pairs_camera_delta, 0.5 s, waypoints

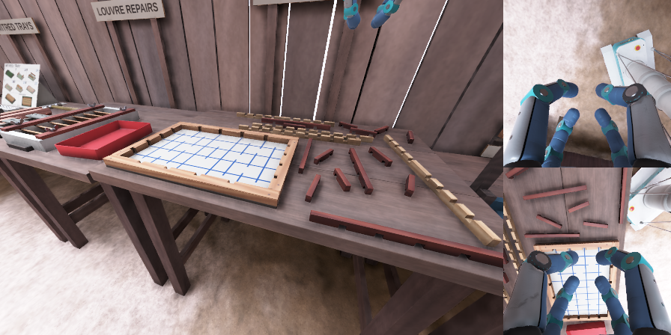R 180 -233 288, 0 85 53, -92 21 -32, 31, tips 0 -22 123, 22 0 123, 0 22 123, -22 0 123. L -400 7 102, 1 85 53, 69 -39 61, 31, tips 0 22 123, 22 0 123, 0 -22 123, -22 0 123. Base. Head -23 32. Camera 286, 0 -84 -54

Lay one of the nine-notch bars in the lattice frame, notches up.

R: position x=+1 y=+0 z=+1 rotation rx=+0.1 ry=-0.1 rz=+0.1 grip=+1 index index_x=+0 index_y=+0 index_z=+0 middle middle_x=+0 middle_y=+0 middle_z=+0 ring ring_x=+0 ring_y=+0 ring_z=+0 | L: position x=+0 y=-1 z=+1 rotation rx=+0.0 ry=-0.1 rz=+0.0 grip=+1 thumb thumb_x=+0 thumb_y=+1 thumb_z=-1 index index_x=+0 index_y=+0 index_z=+0 middle middle_x=+0 middle_y=+0 middle_z=+0 ring ring_x=+0 ring_y=+0 ring_z=+0 | base forward=+86 left=+2 turn_left=+2.8
